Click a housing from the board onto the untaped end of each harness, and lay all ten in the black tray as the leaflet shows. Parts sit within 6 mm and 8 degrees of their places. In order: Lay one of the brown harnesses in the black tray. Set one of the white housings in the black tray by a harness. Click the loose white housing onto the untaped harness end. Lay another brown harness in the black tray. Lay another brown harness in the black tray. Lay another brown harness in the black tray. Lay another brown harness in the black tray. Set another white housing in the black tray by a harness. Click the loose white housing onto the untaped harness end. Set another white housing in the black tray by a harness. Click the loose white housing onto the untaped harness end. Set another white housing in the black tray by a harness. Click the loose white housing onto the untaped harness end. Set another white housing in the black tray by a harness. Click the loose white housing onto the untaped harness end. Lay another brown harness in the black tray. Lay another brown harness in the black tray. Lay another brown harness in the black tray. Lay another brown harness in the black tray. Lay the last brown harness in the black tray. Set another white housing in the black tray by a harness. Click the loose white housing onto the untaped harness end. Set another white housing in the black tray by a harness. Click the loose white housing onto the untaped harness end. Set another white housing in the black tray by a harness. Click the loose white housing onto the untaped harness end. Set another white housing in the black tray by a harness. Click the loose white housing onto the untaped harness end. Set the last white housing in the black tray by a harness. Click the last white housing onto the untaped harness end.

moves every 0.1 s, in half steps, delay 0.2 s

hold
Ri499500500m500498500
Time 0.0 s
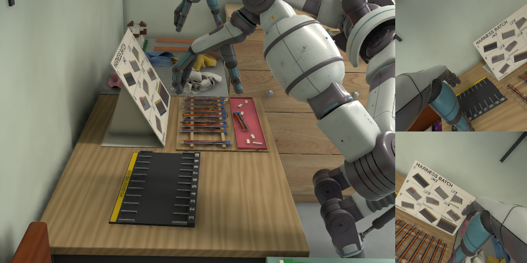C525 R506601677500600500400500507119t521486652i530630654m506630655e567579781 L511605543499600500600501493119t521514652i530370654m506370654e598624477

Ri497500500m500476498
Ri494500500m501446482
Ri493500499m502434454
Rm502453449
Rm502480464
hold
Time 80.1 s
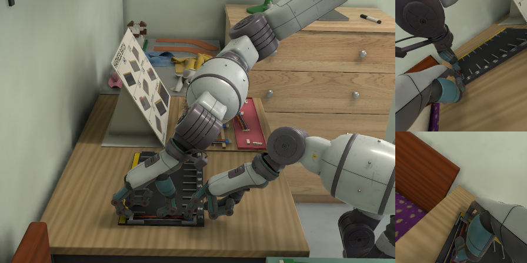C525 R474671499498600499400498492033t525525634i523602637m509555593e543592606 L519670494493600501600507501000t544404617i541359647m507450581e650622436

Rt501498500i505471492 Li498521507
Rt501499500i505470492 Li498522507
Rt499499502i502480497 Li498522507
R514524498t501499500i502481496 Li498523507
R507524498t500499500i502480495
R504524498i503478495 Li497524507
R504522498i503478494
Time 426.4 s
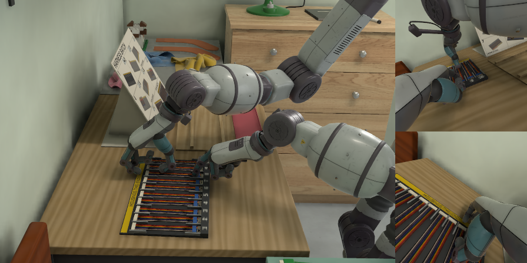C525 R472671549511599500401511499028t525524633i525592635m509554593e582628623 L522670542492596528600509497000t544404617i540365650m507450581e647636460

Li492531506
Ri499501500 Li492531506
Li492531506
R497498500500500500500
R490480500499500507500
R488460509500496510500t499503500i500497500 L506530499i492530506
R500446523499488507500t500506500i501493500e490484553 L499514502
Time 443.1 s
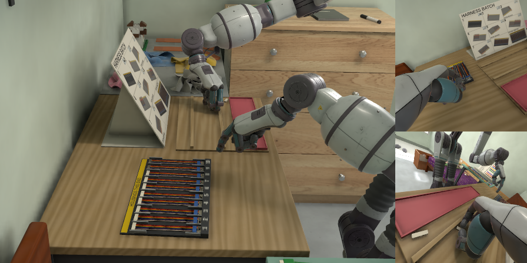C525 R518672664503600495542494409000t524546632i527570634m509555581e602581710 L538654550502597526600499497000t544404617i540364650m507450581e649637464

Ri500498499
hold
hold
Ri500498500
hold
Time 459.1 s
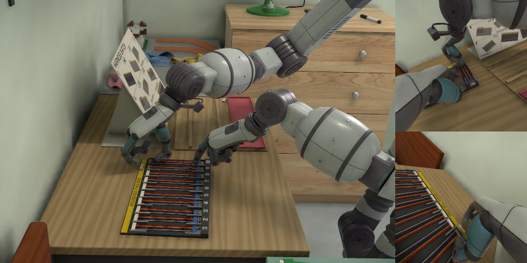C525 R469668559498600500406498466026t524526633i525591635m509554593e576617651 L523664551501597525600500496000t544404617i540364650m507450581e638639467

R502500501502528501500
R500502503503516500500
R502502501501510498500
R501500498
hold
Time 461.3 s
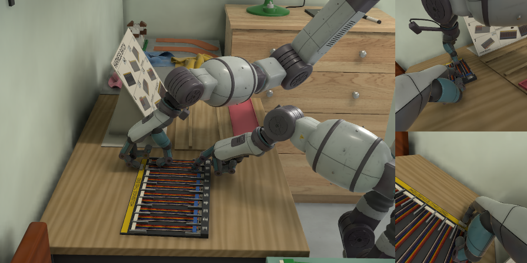C525 R470672559508600500400508499026t524526633i525591635m509554593e577622638 L525672551495596528600506496000t544404617i544351643m507450581e646638467

R493500499 Li491519508
L501524498i491521508
Li491522509
Li491524509
Li491525509
R500500500 Li491526509
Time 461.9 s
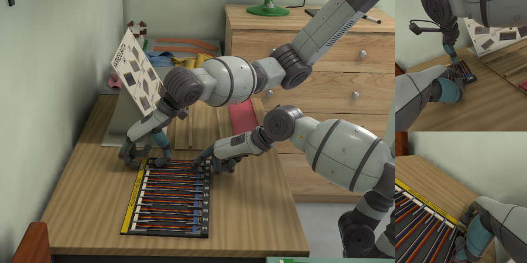C525 R470672559508600500400508499026t524526633i525591635m509554593e577622637 L524672551494596528600507496000t544404617i542354645m507450581e646638467

R506500499 Li491527509
R511500499 Li491528509
R515502497 Li491530509
R517504498500500503500 Li491531509
R517504498501500506500 Li491532509
R514504498500500510500 Li491533509
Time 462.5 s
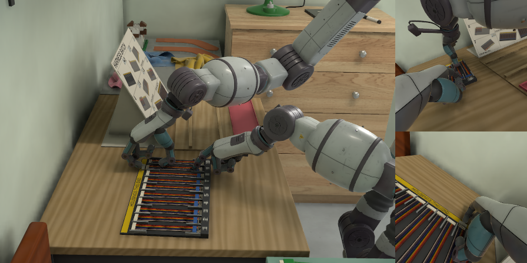C525 R473672559508600500400508499026t524526633i525591635m509554593e579623638 L524671551494596528600508496000t544404617i541357647m507450581e646638466

R514508498500500513500 Li492533508
R511510499501500511500 Li492533508
R506508499501500506500i500497500
Li493532507
Ri500495499
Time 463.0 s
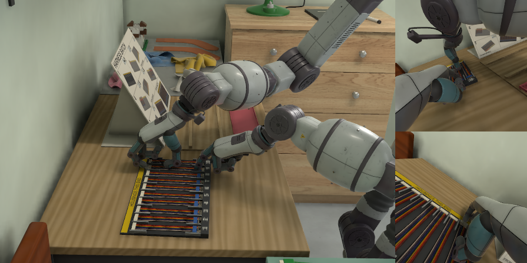C525 R476672558499600500400499499026t524527632i524594635m509554593e584626641 L524670551492596528600509496000t544404617i539363649m507450581e647638466

Ri500494499
R504508501 L507534498i493532506
R510510500500498500500t501498502i501493499
R517510498t501497502
R520510498501498498500t500497502i501492499
R522512497501498498500i501490498
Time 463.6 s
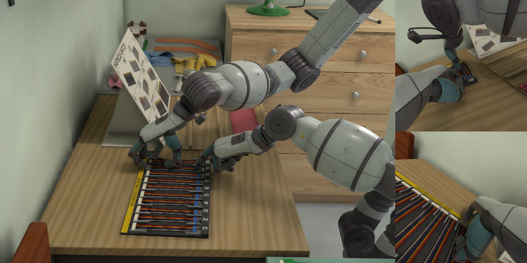C525 R476672558499600500400499499027t524527633i524594636m509554593e585626641 L524670551492596528599509496000t544404617i540364650m507450581e647638466

R524514498501496498500i502487497e510502513
R525514497i502484497e512502514
R526516495500496497500i503481496
R526516495i503477495 Li493530505
Ri504475493
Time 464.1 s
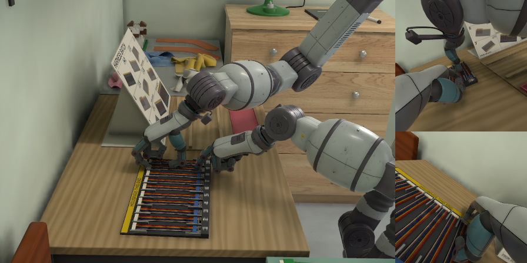C525 R479671558497600500400497497032t524526634i523602637m509554593e587626643 L523670551492596528599510496000t544404617i540365650m507450581e647638466

Ri504472492
Rt501498500i505471491
R512516497t500499501i502484498 Li494529506
R507516498t500503501m500500497
R504516498t500507500i502482498m500499496 Li494528506
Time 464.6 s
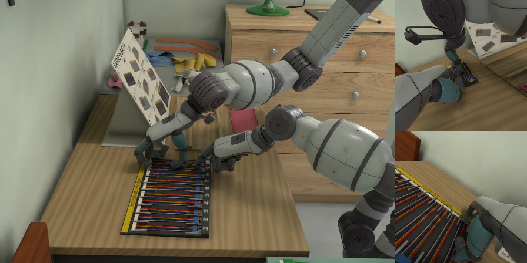C525 R480671558497600499400497496033t524525634i523602637m509554593e588626644 L523670551492596528599510496000t544404617i540365650m507450581e647638466

R501516498t500508500m500499496
R500516497501500496500t500506499m500500496 Li493529506
R501514498501500493500i502483497m500500496
R501512498500500490500m500500496
R500510497503500487500t500491500i501495498m500501506
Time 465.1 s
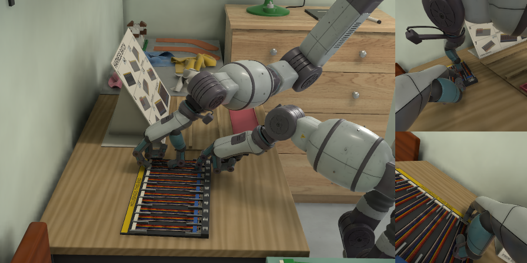C525 R479671558497600500400497496023t524532634i523598637m509553588e587626644 L524670551492596528600509497000t544404617i540364650m507450581e647638467

R490508497502502484500i501495497
R474506498501504483500i501495497
R468502498499504484500i501495499
R477500500m500500501
Ri500501501
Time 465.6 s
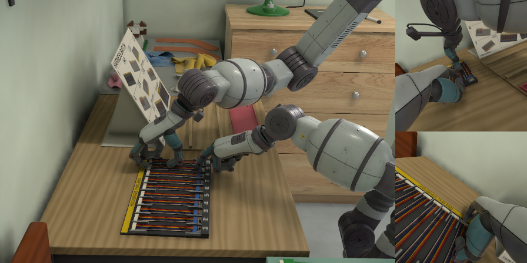C525 R477672558507600500400507498028t524525633i525592634m509554592e582624640 L524670551492596528600509497000t544404617i540364650m507450581e647638467

Li493528506
hold
hold
Li493527506
R500508500
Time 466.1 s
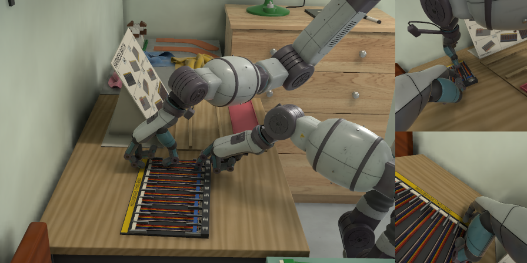C525 R474671558510599500401510499029t524524633i525592635m509554593e579623638 L523670551492596528600509497000t544404617i540365650m507450581e646638467

R500510500
R500510500
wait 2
R492488501501502506500i499501501
R489468504500502510500t500501500i500499501 L507534498i494526506
R497448513500504510500t500505500i500495500e501496521 L500518500
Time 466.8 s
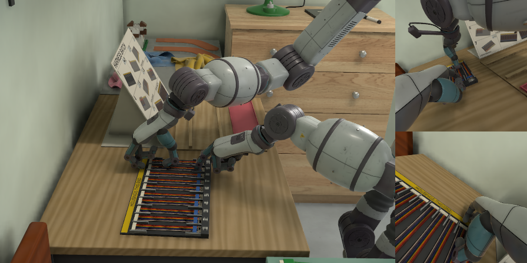C525 R474672558510599500401510499029t524524633i525592634m509554593e579623638 L524670551492596528600509496000t544404617i540365650m507450581e646638467

R516446525499510504500i500496500e506498528 L493500502
R540464549502522501500t500505500i501495500e530508536 L492480504e449502504
R562488571502532501500 L500464503i495522504
R573502582502536501500t500502500 L514454505i498508501
R574504588500536500500t500500499i500498499 L530450513i500497499
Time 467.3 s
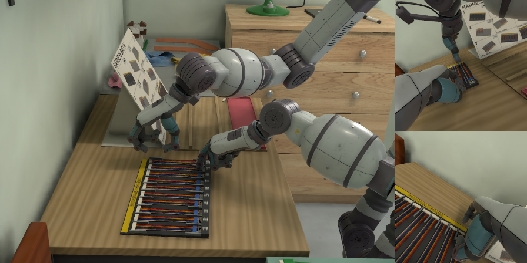C525 R476661563504600499400504507022t524529633i525588635m509554593e582624644 L522667551496596527600505496000t544404617i536380654m507450581e642639467

R570506592501538498500t501505498i501493497m500500497 L557458524i504479496
R567508593503540500500t500500501i500499500m499500500e567510542 L575466533i505479495
R560508595503540500500t500502500i500498500m499500500e561506542 L568478530500502497500i505483495
R552506599503538500500t499499501i499504502m500500502 L545486520
R547510602504538498500t500499500 L527496511
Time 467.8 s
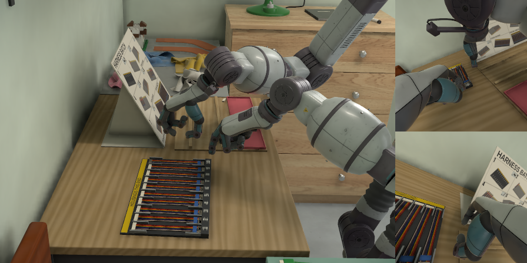C525 R494660586501600498408502539015t525533632i526581633m509554591e601629655 L533656555500597526600501496000t544404617i537372652m507450581e644639469

R543508604504540498500 L515498507
R540506605504540498500e548498532 L508502503i500499500
R539506606506538499500e546494536 L504502501
R539504606504538501500e545494533
R542506606503540500500e548494527
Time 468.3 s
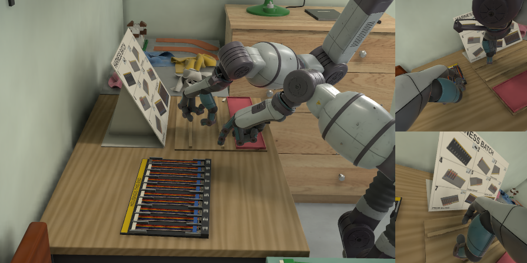C525 R506660612500600499427501568018t524531633i525585635m509554593e615629665 L540653558501597526600500496000t544404617i540364650m507450581e647640470

R542506606504540498500e544494524 L502504501
R539504606504538498500e541494522
R539506606504538498500e540494521
R539504606504540501500e538494519
R540502605506540499500e535492517
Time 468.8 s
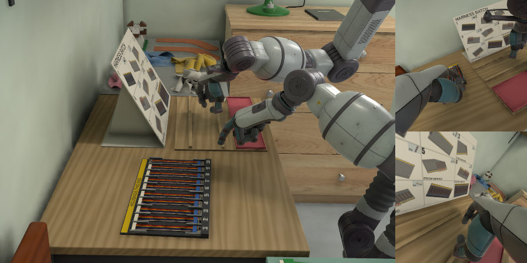C525 R515660639499600501454499589018t524531633i525585635m509554593e627627672 L540653559501597526600500495000t544404617i540364650m507450581e648640470

R540504605504540498500e533494516
R537502605504538498500e530492513
R539506606504538498500e529494512
R537508602504538498500e523494510
R536514591504534498500
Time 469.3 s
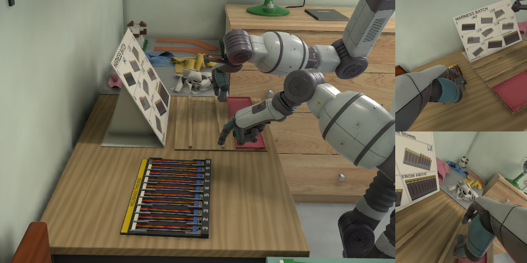C525 R525661666499600503487497599018t524531633i525585635m509554593e637626677 L540653559501597526600500495000t544404617i540364650m507450581e648640470

R523520561504524498500
R512528530
R505526509501504498500
R502516504
R500508503502502501500
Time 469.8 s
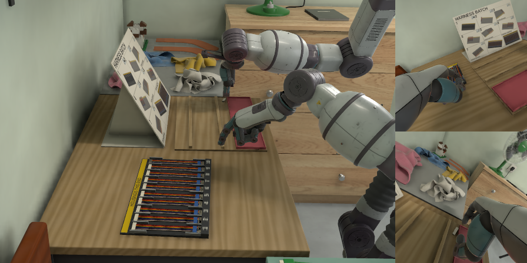C525 R532664685500600505510495599018t524531633i525585635m509554593e641625678 L540653559501597526600500496000t544404617i540364650m507450581e648640470

R500506503
hold
hold
hold
hold
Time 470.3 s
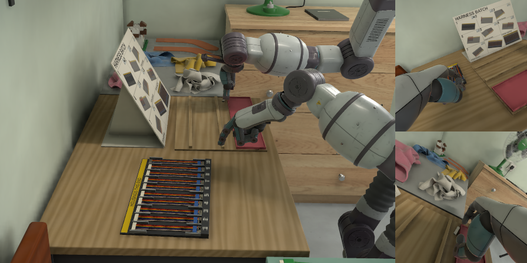C525 R532666686500600505512495599018t524531633i525585635m509554593e642626677 L540653559501597526600500496000t544404617i540364650m507450581e648640470

hold
R503496500
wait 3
R494512505
R488522509500498500500
R491528508
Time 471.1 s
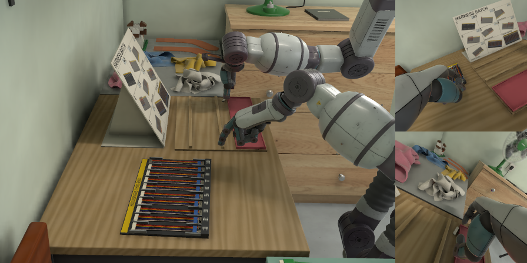C525 R532666686500600505512495599018t524531633i525585635m509554593e642625677 L540653559501597526600500496000t544404617i540364650m507450581e648640470

R498524503 L500500500
R500518500500500500500
R500510500e499498504
R500504500
hold
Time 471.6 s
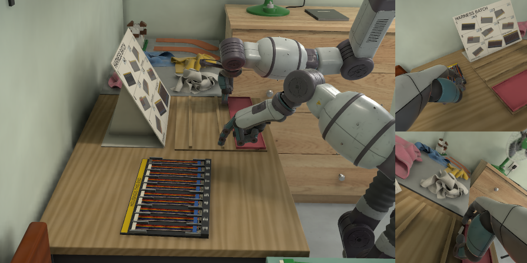C525 R531672687501600505511495599018t524531633i525585635m509554593e642626676 L540653559501597526600500496000t544404617i540364650m507450581e648640470

hold
Rt500502500i500498500
Rt500505500i501495500
Ri501495500
Ri501495500
Ri501495500
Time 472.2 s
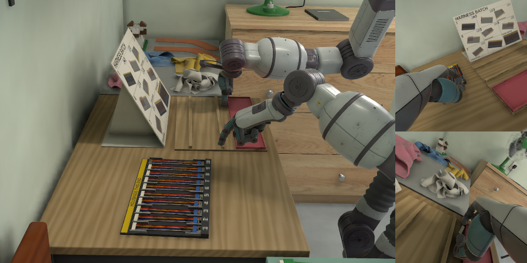C525 R531672687500600505511495599015t524533633i526583635m509554593e642626677 L540653559501597526600500496000t544404617i540364650m507450581e648640470

Ri500495500
Rt500498499i500499499m500500499
Rt500501498i500498498m500500496
Rt500502499
Rt500504499i500497499m500500496
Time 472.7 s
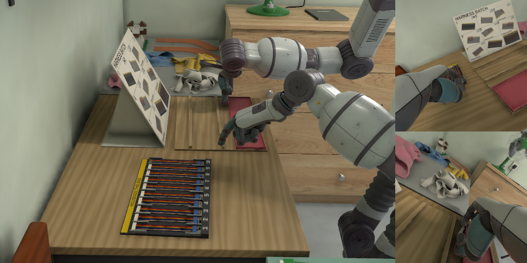C525 R531672687500600505511495599011t524535633i526577636m509554593e642626677 L540653559501597526600500496000t544404617i540364650m507450581e648640470

Rt500502500i500498500m500500496
Rt500501500m500500496
hold
R500500500
R500490500500498500500
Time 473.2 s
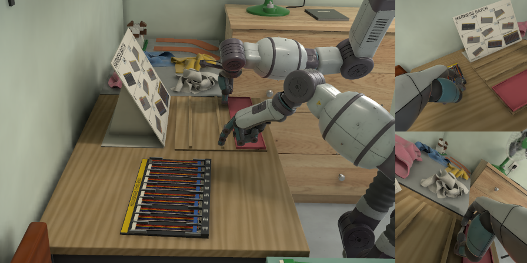C525 R531672687500600505511495599010t524536633i526578635m509555586e642626677 L540653559501597526600500496000t544404617i540364650m507450581e648640470

R501480498500494500500
R502480497500476500500
R506492495500456500500
R509500495500438500500e562444571
R511500493500430500500e567426583
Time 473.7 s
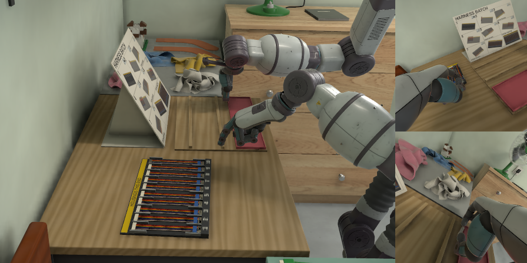C525 R531669686500600506499494600010t524535633i526578635m509555585e643624680 L540653558501597526600500495000t544404617i540364650m507450581e648640470

R511500493497426500500t500503499i500497499
R509498492497424500500m500500499
R511500493497424500500i501496499e552394586
R509498492496426502500t501504499m500500498e539384586
R511500493496426502500i500497499m500500498e525376582
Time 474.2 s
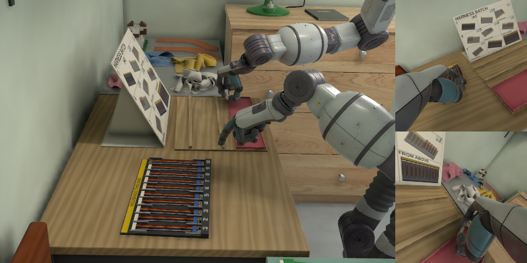C525 R533669685498600506440494580009t524536633i526577635m509555585e658606699 L540653559501597526600500495000t544404617i540364650m507450581e648640470

R509500492496424502500t500502500m500500498e507368579
R506500495496438502500t499501501i500498501m500500510e492386562
R502498497496468502500t499504501i500497501e493436532
Rt500505501i500496501
R500500500t500505500i500495500
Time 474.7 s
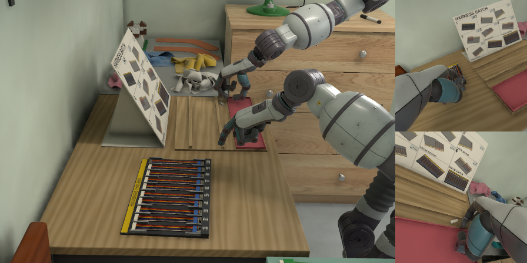C525 R535669683495600503406495533003t524540633i527572635m509554588e662576719 L540653559501597526600500496000t544404617i540364650m507450581e648640470

R500500500500500500500t500504500i500495500
Rt500501500i500502500
R500490500t500496500i499508500
R500480500t500492500i499512500
R500474500t500490500i498512500
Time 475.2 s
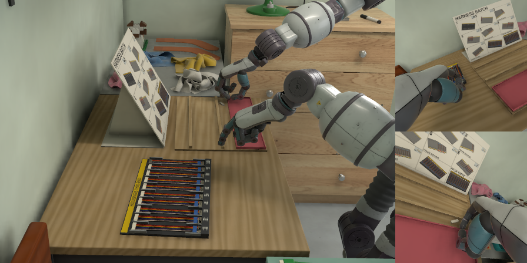C525 R535668683495600502405495532000t524545633i527571635m509555593e661573720 L540653559501597526600500496000t544404617i540364650m507450581e648640470

R501478498t500491500i499509500
R498482499
R500490500
hold
R500498500
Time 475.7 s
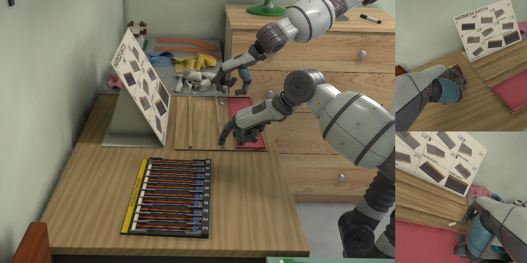C525 R535663683495600502405494532015t524533633i526583635m509555593e661570721 L540653559501597526600500496000t544404617i540364650m507450581e648640470

R500498500
hold
hold
R498490499500512500500t500501500i500499500
R496482495500526500500
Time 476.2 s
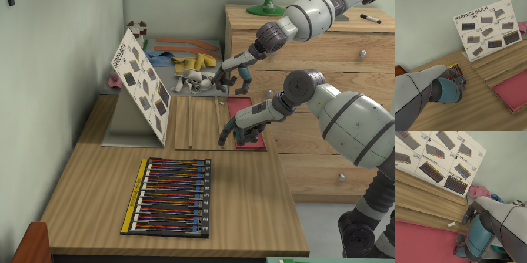C525 R535663683495600502405495532016t524533633i526584635m509555593e661569722 L540653559501597526600500496000t544404617i540364650m507450581e648640470

R495486491500546500500e504580462
R491496488500562500500e491618440
R488500486500572500500e476638420
R487500485501576498500e459638413
R487500485503576500500e444626409
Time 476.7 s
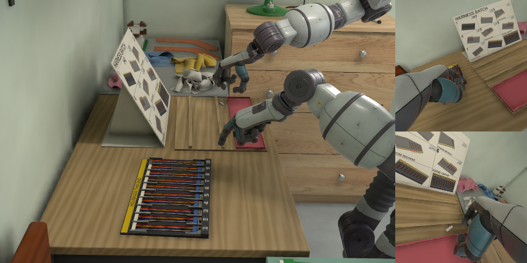C525 R534660681496600502423495564014t524534633i526583635m509555593e662584714 L540653559501597526600500496000t544404617i540364650m507450581e648640470

R489506484502570497500
R491514488502548497500
R495522494503526500500
R500524497503512500500
R501516498501506498500
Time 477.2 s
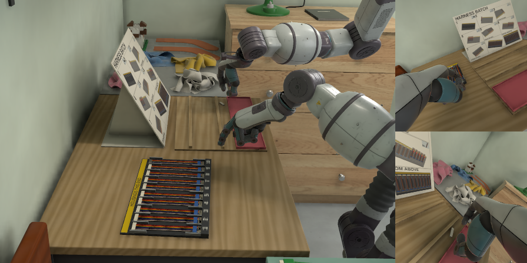C525 R532662678498600504468496595014t524534633i526583635m509555593e651613693 L540653558501597526600500496000t544404617i540364650m507450581e648640471

hold
R500504500500502500500
hold
R500502500
hold
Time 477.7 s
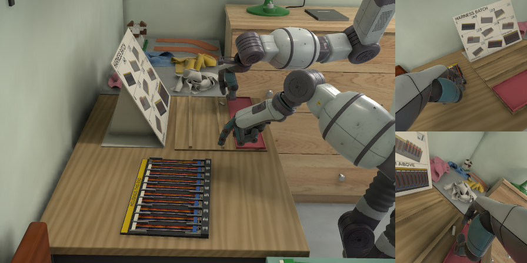C525 R532665678498600505472495596014t524534633i526583635m509555593e649616690 L540653559501597526600500496000t544404617i540364650m507450581e648640470

hold
R490512500
R483526499
R484532501
R494528501
R499518502
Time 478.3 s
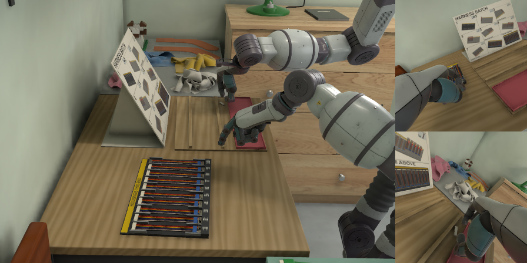C525 R530667678498600505472495596014t524534633i526583635m509555593e648617689 L540653559501597526600500496000t544404617i540364650m507450581e648640470

R500512500e499498502
hold
hold
Rt500499500
Rt500502500i500496500
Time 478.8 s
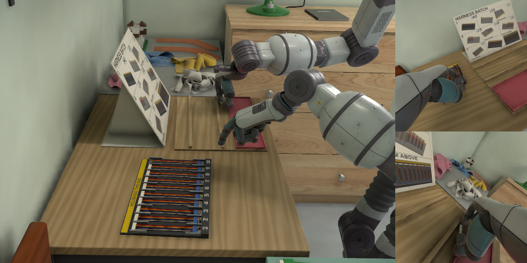C525 R529672678498600505472495596014t524534633i526583635m509555593e647618688 L540653559501597526600500496000t544404617i540364650m507450581e648640470

Rt500504500i500495500
Ri500495500
Ri501495500
Rt500503500i501495500
Rt500499499i500498499m500500499
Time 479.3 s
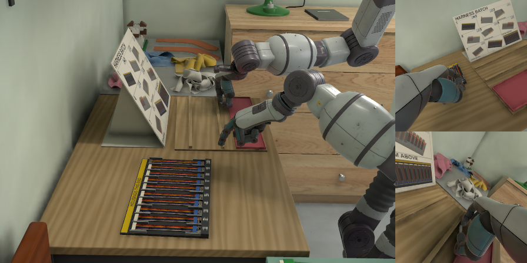C525 R529672678499600504472495596010t524536633i526578636m509555593e647618688 L540653558501597526600500496000t544404617i540364650m507450581e648640470

Rt500502498i500497498m500500496
hold
Rt500504499i500497499m500500496
Rm500500496
hold
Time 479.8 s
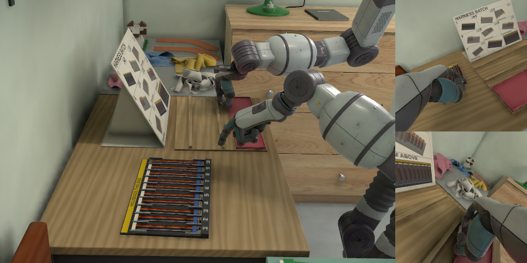C525 R529672678498600504472495596009t524536633i526577635m509555590e647618688 L540653559501597526600500496000t544404617i540364650m507450581e648640470

Ri501496499m500500496
hold
R500490500m500500496
R500472500
R498452493500496500500i500497498
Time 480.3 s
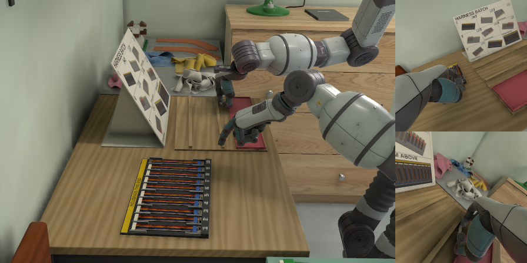C525 R529672678498600505472495596009t524536633i527577636m509555584e647618688 L540653559501597526600500496000t544404617i540364650m507450581e648640470

R493442479501488498500t500502499i500498499m500500501
R483450454502470497500m500500502e480480522
R470474424502450497500e475478526
R462496405501438496500t501502499m500500502e471480521
R461502397501434496500e468486515
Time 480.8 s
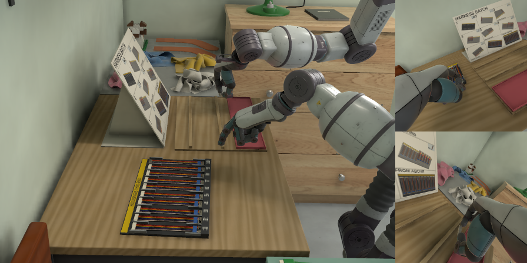C525 R527661673498600505463494593009t524536633i526577636m509555583e645615691 L540653559501597526600500496000t544404617i540364650m507450581e648640470

R460498395502434497500e463486515
R463502395502434497500t500504499i501496498e461488511
R459500397501432498500m500500499e458488508
R456502397501432498500m500500498e455488506
R454504399500432500500e449490504
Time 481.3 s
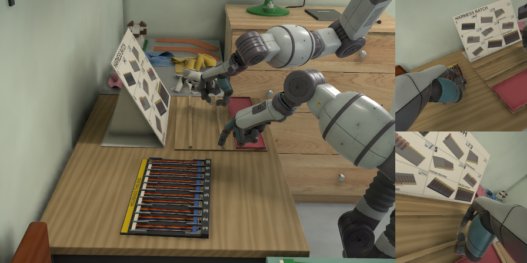C525 R518660648499600509418494557009t525536633i526577636m509555585e635611695 L540653559501597526600500496000t544404617i540364650m507450581e648640471

R452500399502432501500m500500498e443488501
R450502401502432501500
R446498403502432501500
R445500404502432501500
R443500407500432503500
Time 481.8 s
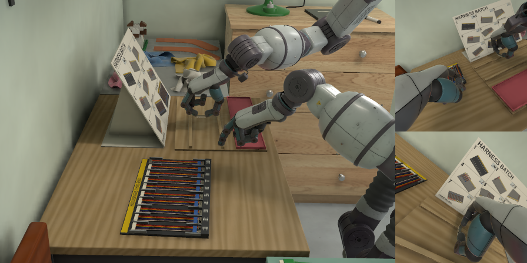C525 R505660622494599512400494500009t524536634i527577636m509555582e621609694 L540653559501597526600500496000t544404617i540364650m507450581e648640471

R439500409500432503500
R435500411500432503500
R432500412500434503500
R432500414499434504500
R432500414498432503500
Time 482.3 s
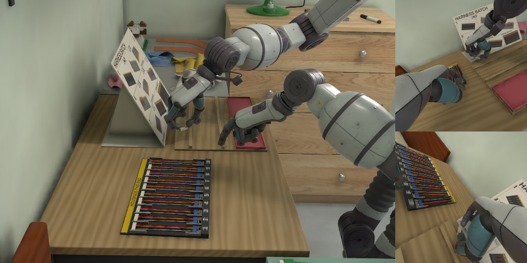C525 R490660597486599510418494443009t524536634i527576636m509555582e599605690 L540653559501597526600500496000t544404617i540364650m507450581e648640471

R431500416498432503500
R430502418499436504500
R435510421499440504500
R448516440498452503500
R471524465499474502500
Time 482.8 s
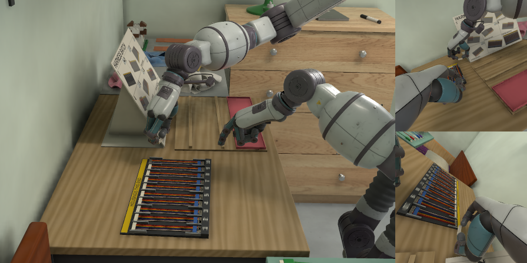C525 R473660575480598501464494407009t524536634i527576636m509555582e572597677 L540653559501597526600500496000t544404617i540364650m507450581e648640471

R490526487499490502500
R498518496
R498508499i500497499
R498504499500498500500t500503499m500500501
Rm500500502
